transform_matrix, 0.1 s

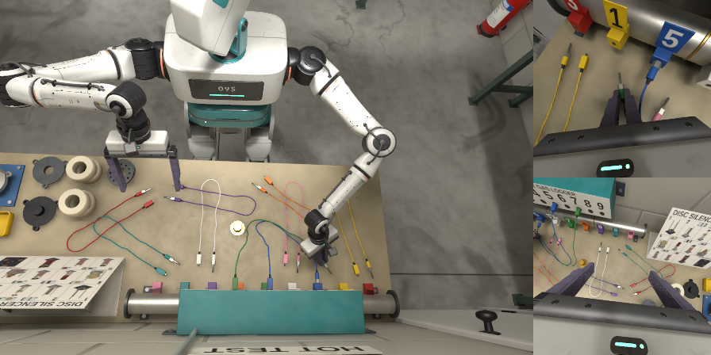R 415 -197 378, 44 1 -90, 2 -100 0, 128. L 589 346 16, 40 27 -88, 56 -83 0, 12. Base. Camera 671 28 1214, -32 9 -94, 2 100 9
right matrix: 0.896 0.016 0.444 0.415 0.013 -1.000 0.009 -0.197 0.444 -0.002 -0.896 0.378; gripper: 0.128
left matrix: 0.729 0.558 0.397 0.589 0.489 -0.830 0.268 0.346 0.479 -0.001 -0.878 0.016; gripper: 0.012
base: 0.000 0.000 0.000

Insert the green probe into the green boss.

right matrix: 0.896 0.016 0.444 0.415 0.013 -1.000 0.009 -0.197 0.444 -0.002 -0.896 0.377
left matrix: 0.729 0.558 0.396 0.587 0.489 -0.830 0.268 0.349 0.478 -0.002 -0.878 0.028; gripper: 0.009
